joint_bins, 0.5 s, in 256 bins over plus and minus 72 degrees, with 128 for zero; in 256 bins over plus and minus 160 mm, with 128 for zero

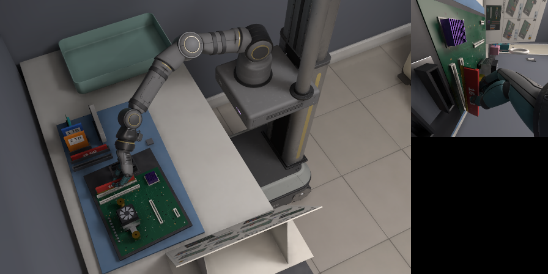R joints 11 71 51 58 -12 23 -103, 691 231 73, 67 3 -74, -4 100 0, 2, tips 13 31 104, 20 46 105, 5 44 105. Torso joints 515. Base. Camera 723 1065 1398, -23 -54 -81, -91 42 -2

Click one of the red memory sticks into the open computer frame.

128 129 129 127 128 129 127 0 128 128 128 128 128 128 128 128 128 128 128 128 128
